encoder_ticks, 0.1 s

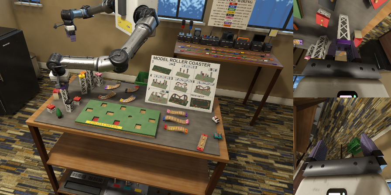R joints 34 66 -39 127 73 -100 50, 385 -340 207, 0 0 -100, 0 -100 0, 94. L joints 61 31 -63 69 76 -91 91, 614 218 133, -11 -18 -98, 85 -52 1, 30. Torso joints 421. Base. Camera 791 1279 782, -48 -65 -58, -83 56 6
2439,2797,1605,3496,2877,908,2619,94,2745,2396,1331,2834,2907,1017,3083,30,421,0,0,2048

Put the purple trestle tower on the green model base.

2439,2797,1605,3496,2877,908,2619,94,2745,2396,1331,2834,2907,1017,3083,0,421,0,0,2048
